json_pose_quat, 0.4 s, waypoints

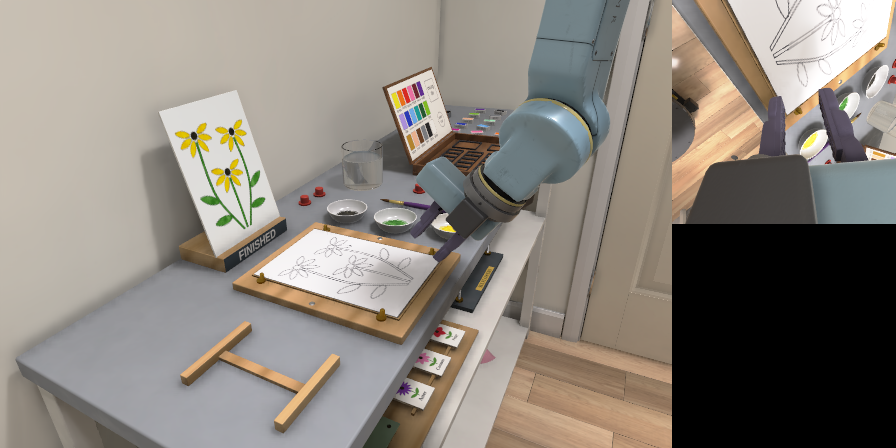R 475 149 56, 57 0 -82, 82 -13 56, 30. Camera 304 664 355, 48 -76 -44, -86 -51 -5
{"arm": {"position": [0.475, 0.149, 0.056], "rotation": [0.196, 0.719, 0.628, 0.224], "gripper": 0.030}}

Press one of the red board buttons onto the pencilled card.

{"arm": {"position": [0.492, 0.052, 0.068], "rotation": [0.092, 0.875, 0.442, 0.175]}}
